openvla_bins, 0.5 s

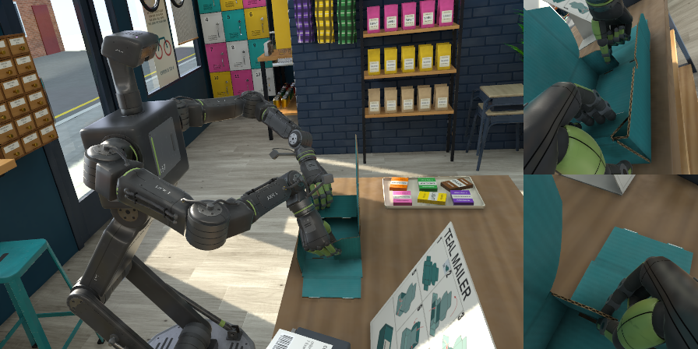R 206 207 1143, 62 60 50, -3 66 -75, 0, tips 16 37 123, 18 48 121, 6 45 62, -11 43 56, -22 41 51. L 170 93 1352, 17 96 20, -21 -17 96, 54, tips 15 -16 124, 21 -82 125, 4 -87 125, -13 -92 122, -26 -87 110. Base. Camera 1523, -12 -91 -40

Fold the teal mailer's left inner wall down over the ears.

128 128 128 128 128 128 0 128 128 128 128 128 128 128 128 128 128 128 128 128 128 128 130 130 124 116 143 132 119 128 125 128 128 131 128 128 132 128 128 128 128 128 128 128 128 128 128
